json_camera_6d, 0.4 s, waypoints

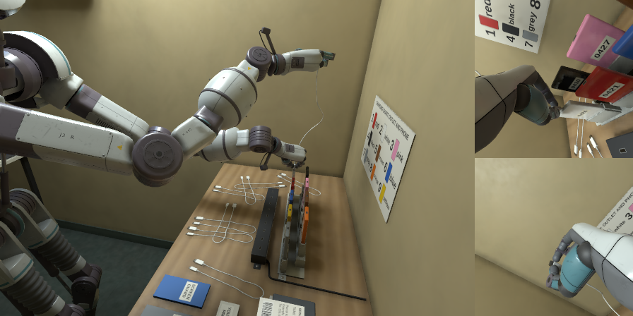R 290 -353 946, 63 -32 71, 78 29 -56, 2, tips 25 42 134, 28 72 135, 9 56 78. L 245 30 1174, 20 41 89, -98 11 18, 0, tips 21 -49 153, 25 -70 155, 9 -56 78. Base. Camera 718, 2 -90 -44
{"right": {"position": [0.290, -0.353, 0.946], "rotation": [0.026, -0.904, -0.427, 0.780, 0.285, -0.557], "gripper": 0.002, "thumb": [0.025, 0.042, 0.134], "index": [0.028, 0.072, 0.135], "middle": [0.009, 0.056, 0.078]}, "left": {"position": [0.245, 0.030, 1.174], "rotation": [0.023, 0.904, -0.427, -0.979, 0.107, 0.176], "gripper": 0.000, "thumb": [0.021, -0.049, 0.153], "index": [0.025, -0.070, 0.155], "middle": [0.009, -0.056, 0.078]}, "base": [0.000, 0.000, 0.000]}

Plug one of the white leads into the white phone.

{"right": {"position": [0.291, -0.353, 0.947], "rotation": [0.026, -0.904, -0.426, 0.780, 0.285, -0.557], "gripper": 0.000, "thumb": [0.026, 0.050, 0.130], "index": [0.029, 0.065, 0.131], "middle": [0.009, 0.056, 0.078]}, "left": {"position": [0.244, 0.036, 1.174], "rotation": [0.033, 0.903, -0.428, -0.977, 0.120, 0.178], "gripper": 0.000, "thumb": [0.024, -0.062, 0.148], "index": [0.027, -0.055, 0.149], "middle": [0.009, -0.056, 0.078]}, "base": [0.000, 0.000, 0.000]}
